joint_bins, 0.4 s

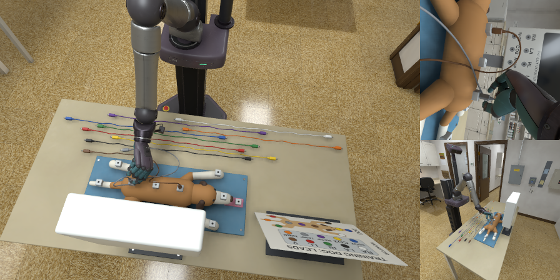R joints 12 49 1 108 -14 -42 -58, 654 -102 151, 60 -54 -59, 71 70 7, 13, tips 15 27 124, 15 67 125, 7 44 69, -10 41 61, -21 39 57. Torso joints 756. Base. Camera 920 159 1079, -44 0 -90, -12 99 5

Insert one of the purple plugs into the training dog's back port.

117 102 132 156 149 129 119 33 128 128 128 128 128 128 128 128 130 128 128 130 128 128 129 128 128 128 128
